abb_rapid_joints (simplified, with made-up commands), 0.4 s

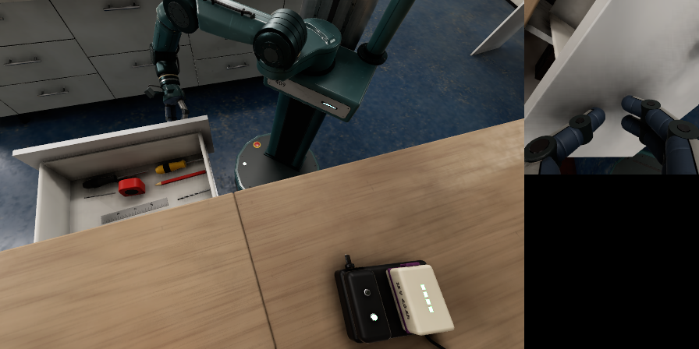R joints 22 65 82 70 42 82 -22, 351 -286 115, 63 62 -47, 24 -73 -64, 13, tips 0 -13 121, 10 15 123, -10 14 123. Torso joints 741. Camera 665 115 758, -41 -13 -90, -47 88 9
MoveAbsJ [21.9,65.1,81.6,70.5,41.6,81.8,-22.4], v10, fine, tool0;
g_MoveTo 13.0;
Set_thumb [0.0,-12.6,120.7];
Set_index [9.7,15.0,123.0];
Set_middle [-9.7,14.5,123.0];
Set_torso [740.8];

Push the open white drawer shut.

MoveAbsJ [7.2,68.9,78.0,81.9,52.0,73.3,-25.0], v300, fine, tool0;
g_MoveTo 18.8;
Set_thumb [0.0,-18.1,123.5];
Set_middle [-9.7,14.3,123.0];
